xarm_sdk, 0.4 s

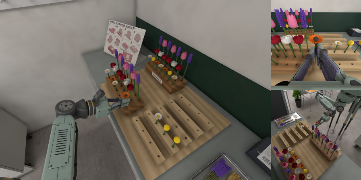R 784 99 186, 94 1 -34, 1 -100 0, 5. Base. Camera 670 -238 645, 31 60 -74, 88 -48 -2
arm.set_servo_cartesian([783.9, 99.4, 186.0, -180.0, -70.4, 0.3])
arm.set_gripper_position(34)
base.move(0.0, 0.0, 0.0)

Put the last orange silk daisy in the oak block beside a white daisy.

arm.set_servo_cartesian([784.3, 196.6, 175.5, -179.9, -70.4, 0.3])
arm.set_gripper_position(36)
base.move(0.1, 0.0, 0.0)
